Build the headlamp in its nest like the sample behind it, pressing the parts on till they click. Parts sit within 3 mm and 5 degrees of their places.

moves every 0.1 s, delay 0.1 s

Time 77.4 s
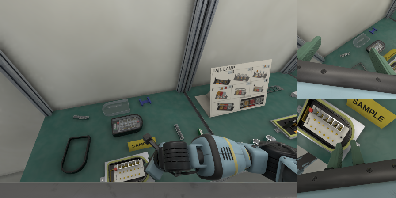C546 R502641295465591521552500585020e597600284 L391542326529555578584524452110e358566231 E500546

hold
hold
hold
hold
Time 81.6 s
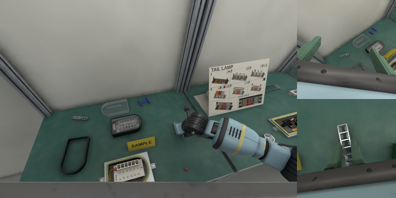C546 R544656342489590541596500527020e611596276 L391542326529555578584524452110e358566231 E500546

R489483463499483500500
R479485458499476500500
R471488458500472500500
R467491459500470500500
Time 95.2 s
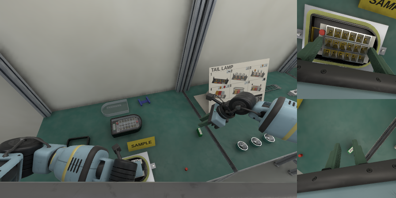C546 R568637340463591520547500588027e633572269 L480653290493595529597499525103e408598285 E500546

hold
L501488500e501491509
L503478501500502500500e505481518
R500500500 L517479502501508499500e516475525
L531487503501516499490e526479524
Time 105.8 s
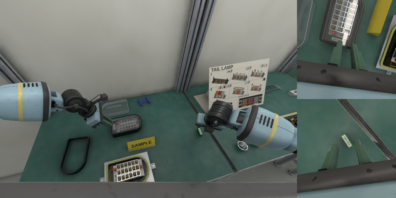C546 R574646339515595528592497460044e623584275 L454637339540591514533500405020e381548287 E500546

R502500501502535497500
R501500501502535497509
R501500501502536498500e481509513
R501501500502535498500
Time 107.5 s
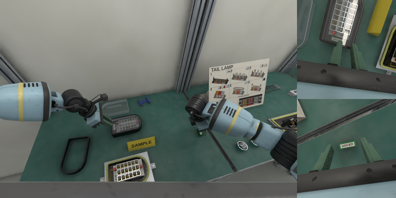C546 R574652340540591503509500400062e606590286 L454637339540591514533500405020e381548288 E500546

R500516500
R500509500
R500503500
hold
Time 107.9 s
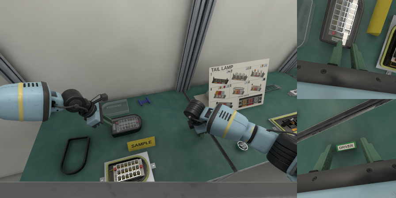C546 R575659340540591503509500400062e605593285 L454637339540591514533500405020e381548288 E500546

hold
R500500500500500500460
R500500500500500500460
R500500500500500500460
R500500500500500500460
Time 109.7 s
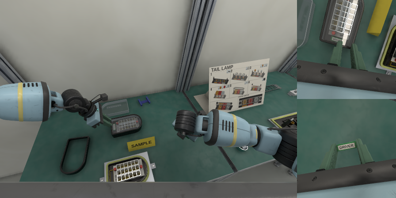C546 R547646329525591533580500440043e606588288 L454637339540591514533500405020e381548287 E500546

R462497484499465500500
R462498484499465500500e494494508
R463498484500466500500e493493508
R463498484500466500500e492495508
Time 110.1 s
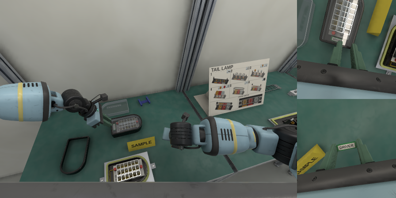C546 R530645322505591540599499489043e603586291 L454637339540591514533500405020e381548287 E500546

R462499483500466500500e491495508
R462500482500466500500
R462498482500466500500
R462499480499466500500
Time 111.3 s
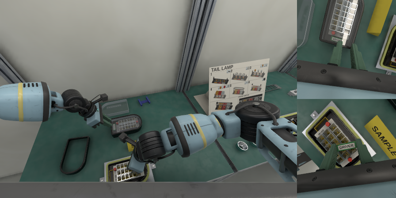C546 R479645296461592505512500599043e574576305 L454637339540591514533500405020e381548287 E500546

R460503477499470500500e457495504
R465503480500477500500e462497501
R473503485500486501500
R484502491500493501500
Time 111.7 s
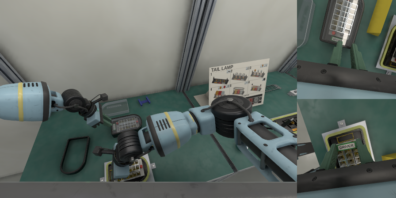C546 R465646288461592491479501598043e561575306 L454637339540591514533500405020e381548288 E500546

R494501496
hold
hold
hold
R500506501500500499500
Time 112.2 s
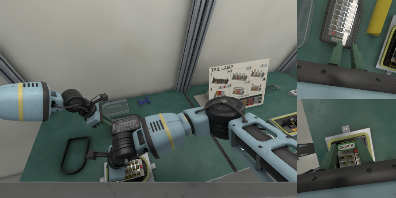C546 R462647286461591489475501597043e556576305 L454637339540591514533500405020e381548288 E500546

R500513501
R500515500
R500514500
R500513500
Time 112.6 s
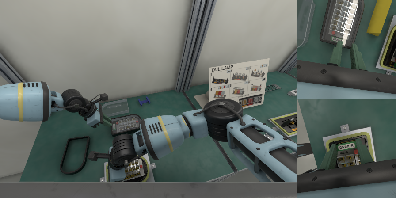C546 R462652286462592489475501597043e555579304 L454637339540591514533500405020e381548288 E500546

R500514501
R500515500
R500518500
R500516500
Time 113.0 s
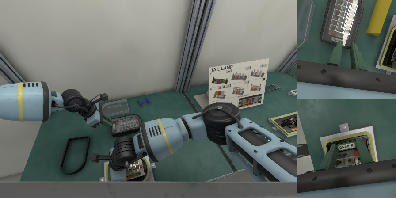C545 R462655287461591489475501597043e555581304 L453637339540591514533500405020e381549288 E500546

R501514500
R501507500
R501501500
R501500500
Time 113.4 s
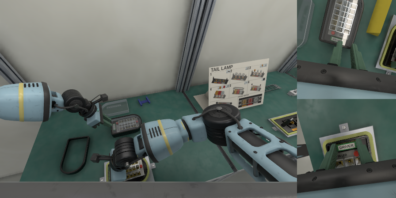C546 R462655286461591489475501597043e556581303 L454638339540591514533500405020e381549288 E500546

hold
hold
R500499500
hold
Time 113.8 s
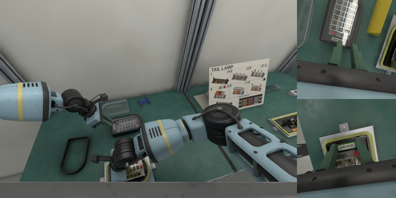C546 R462655286462592489475501597043e555581303 L454637339540591514533500405020e381548287 E500546

hold
R500500500500500500510
R500500500500500500507
hold
hold
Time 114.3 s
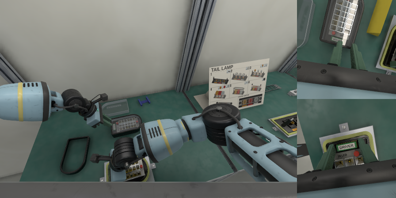C546 R462655286462592489475501597050e555581303 L454637339540591514533500405020e381548288 E500546

hold
hold
R500492500
R500483500
R500477500
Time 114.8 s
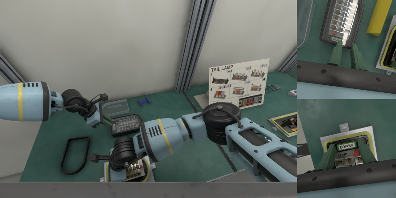C546 R462652286462592489475501597050e556579304 L454637339540591514533500405020e381548288 E500546

R501475500e501483507
R500478500
R500484500
R500491500
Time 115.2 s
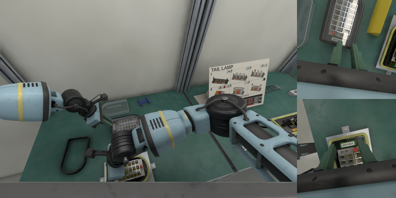C546 R462642286462592489475501597050e556573306 L454637339540591514533500405020e381548287 E500546

hold
hold
hold
B500500503
B501501511
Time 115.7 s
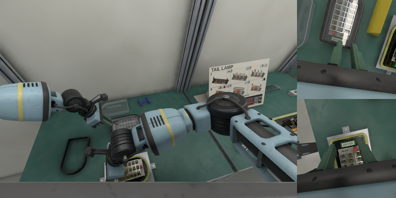C546 R462641286462592489475501597050e556572307 L454637339540591514533500405020e381548288 E500546

B501502521
B502503533
B503503544
B503504553
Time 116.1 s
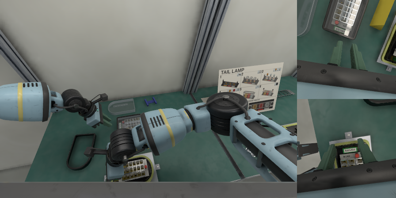C546 R462641286462592489475501597050e556573307 L453637339540591514533500405020e381548287 E500546

B503505561
B503506567
B504506572
B504506576
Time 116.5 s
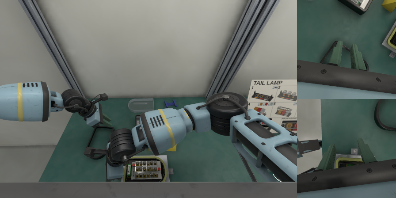C546 R462641286462592489475501597050e556572307 L453637339540591514533500405020e381548287 E500546

B504506578
B504506577
B504506575
B504506572
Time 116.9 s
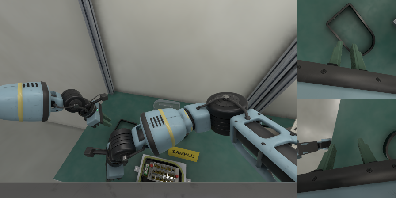C546 R462641286462592489475501597050e556572307 L453637339540591514533500405020e381548287 E500546

B504506567
B503505560
B503504551
B502503542
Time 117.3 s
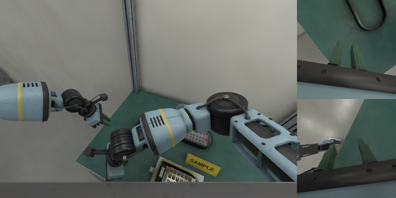C546 R463641286462592489475501597050e556572307 L454637339540591514533500405020e381548287 E500546

B502502532
B501502521
B501501509
hold
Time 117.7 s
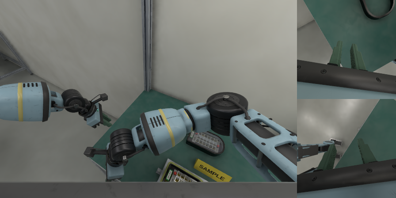C546 R463641286462592489475501597050e556572307 L454637339540591514533500405020e381548287 E500546

hold
hold
hold
hold
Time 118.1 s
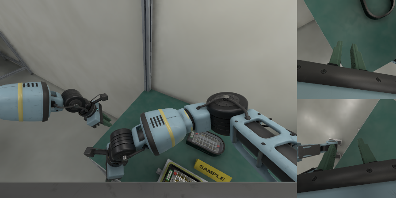C546 R462641286462592489475501597050e556572307 L454637339540591514533500405020e381548287 E500546

R510500507500502499500
R522499515499504499500
R533498522499506499500
R540498527499508498500
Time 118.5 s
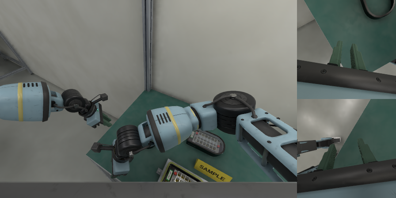C546 R469641291462592490479502598050e561572307 L454637339540591514533500405020e381548287 E500546

R544498530499509497500
R545498531499509497500
R546497531499509497500e540487496
R547497532499509497496e538486494
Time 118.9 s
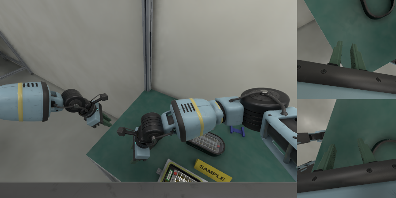C546 R488640304465593494493504600050e579568307 L454637339540591514533500405020e381548287 E500546

R547497532499509497500e537488492
R547498531499510497500e534490490
R546497531500510497500
R546497532500509496496
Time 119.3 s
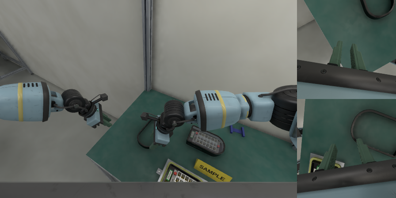C546 R511639319468595499509505599046e599562302 L454637339540591514533500405020e381548287 E500546

R547498532499509496500
R547497532500509497500
R547497531500510497500
R547497531500510496496
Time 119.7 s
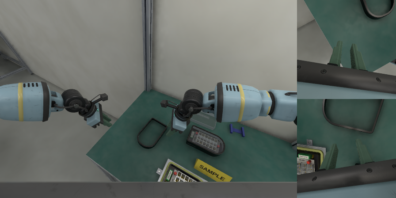C546 R532637333473596502523505597042e610559297 L454637339540591514533500405020e381548288 E500546

R547498531500509496500e515492492
R547498532500509497500e512493493
R546498531500509497500
R546497531501508497500
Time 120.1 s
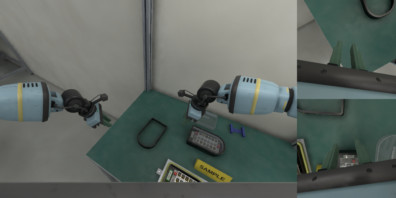C546 R550636345478597505535504594038e615557294 L454637339540591514533500405020e381548287 E500546

R547499531501508496500
R547500531500507497500
R544500530500506497500
R541502527501505497500
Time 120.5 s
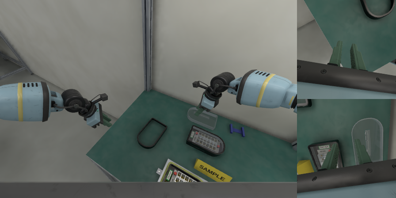C546 R573636360483598507546501589038e617557292 L453637339540591514533500405020e381548287 E500546

R532502521501503498500
R522502515500502499500
R511501508
hold
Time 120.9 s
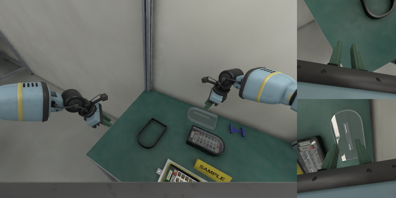C546 R583637367485599508549500587038e615558293 L453637339540591514533500405020e381548287 E500546

hold
hold
R500510500501500500500
R499519500
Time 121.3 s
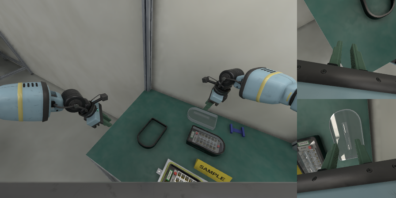C546 R583637367485599509550500587038e615558293 L454637339540591514533500405020e381548287 E500546

R499524500
R500523501
R500525500
R500525500
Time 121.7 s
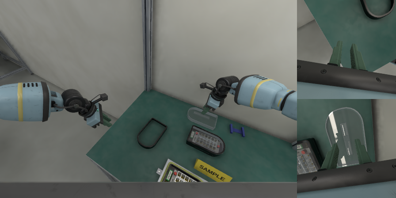C546 R583649367485598509549500587038e612565294 L454637339540591514533500405020e381548287 E500546

R499523500
R500519500
R500511500
hold
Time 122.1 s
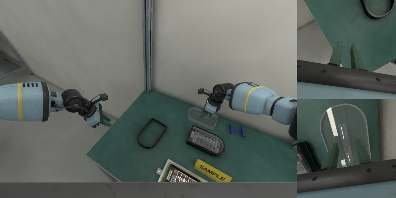C546 R583657367485599509549500587038e609569295 L454637339540591514533500405020e381548287 E500546

hold
hold
hold
R501500500
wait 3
R500500500500500500462
hold
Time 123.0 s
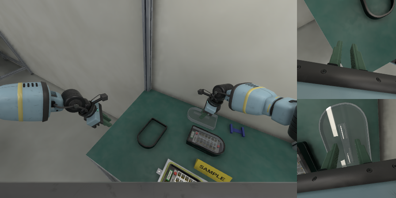C546 R583657367485598509550499587038e609570295 L454637339540591514533500405020e381548287 E500546

hold
hold
hold
hold
R500494500
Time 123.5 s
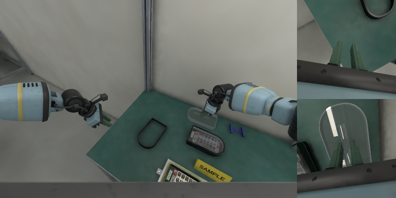C546 R583657367485598509549499587017e609570295 L454637339540591514533500405020e381548287 E500546

R500483500e506487500
R498473495500495500500
R492470484500487500500
R488474474499478500500
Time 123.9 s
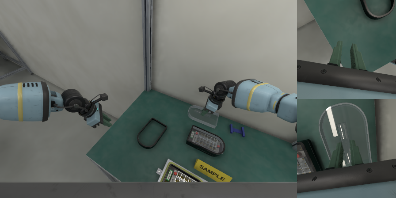C546 R582649365485598509545499589017e614563293 L454637339540591514533500405020e381548287 E500546

R485479468499471500500
R483484466499466500500
R483489466499464500500
R484491467499465500500
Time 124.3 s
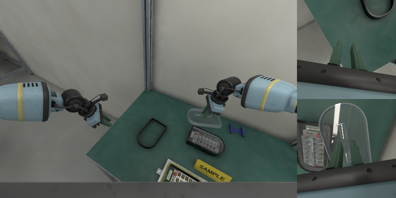C546 R576641353483599502508499600017e620559289 L454637339540591514533500405020e381548287 E500546

R485493467500465500500
R485494467500464500500e505494496
R485496467499465500500e503494498
R485496468499465500500e502496499
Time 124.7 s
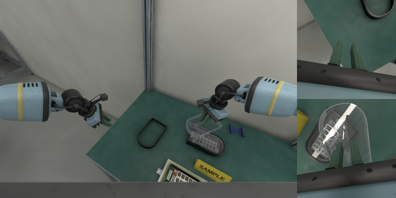C546 R569637337485599492449499586017e623556287 L453637339540591514533500405020e381548288 E500546

R486498467499465500500e501498500
R486498468499465500500e499498501
R486498468500465500500e498498502
R485499468500465500500e497498503
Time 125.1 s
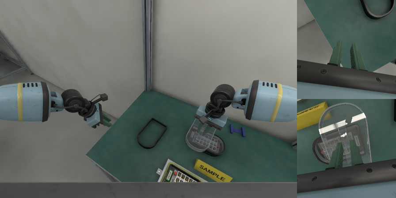C546 R563636323491598485412500548017e623555287 L453637339540591514533500405020e381548287 E500546

R486501467499465500500
R485500468499465500500
R485501468500465500500
R485502467500465500500
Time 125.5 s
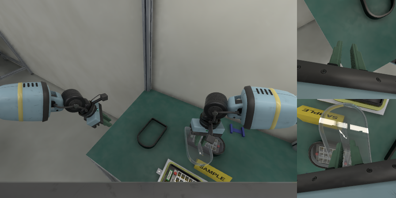C546 R557636310499598482400500503017e622555288 L454637339540591514533500405020e381548287 E500546

R485503467499465500500
R484504466499465500500e484501513
R483506465500466500500e481502515
R483507464500467500500
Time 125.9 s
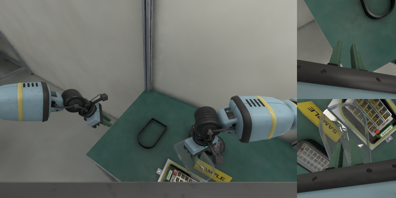C546 R549638294509598485416499446017e614557294 L454637339540591514533500405020e381548288 E500546

R482510463499468500500
R484511468500475500500
R488511475500485500500
R492508485500493500500
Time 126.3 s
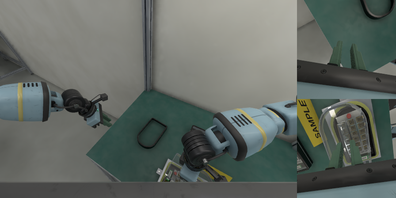C546 R542642279515598490446499416017e604562300 L454637339540591514533500405020e381548287 E500546

hold
R500501499
hold
R500500500
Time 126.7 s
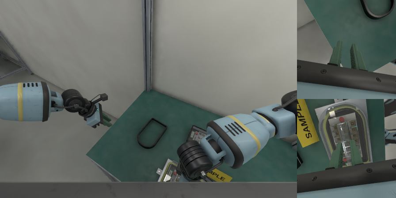C546 R541644276515598490449499414017e602563300 L454637339540591514533500405020e381548287 E500546

R499502501
R499508501501499501500
R499511500
R500510500
